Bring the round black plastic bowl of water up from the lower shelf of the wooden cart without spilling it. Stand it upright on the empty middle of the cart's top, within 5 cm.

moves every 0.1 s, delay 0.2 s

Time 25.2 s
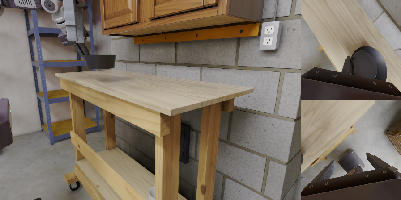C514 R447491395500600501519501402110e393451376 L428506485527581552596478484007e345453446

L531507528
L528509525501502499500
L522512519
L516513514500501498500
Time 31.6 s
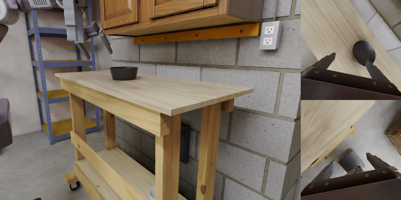C514 R447490395500600501519501402110e393451376 L439501486529580552596477482110e357459447

hold
hold
hold
hold
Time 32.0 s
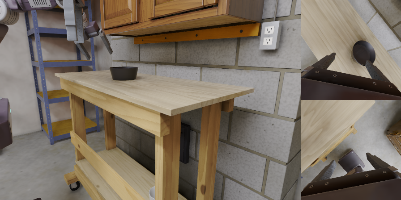C514 R447490395500600501519501402110e393451376 L439501486529580552596477482110e357459447

hold
hold
hold
hold
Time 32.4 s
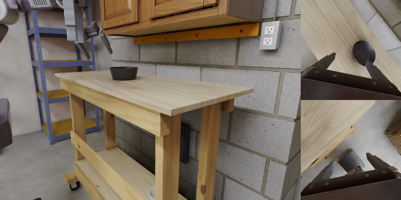C514 R447490395500600501519501402110e393451376 L439501486529580552596477482110e357459447

done
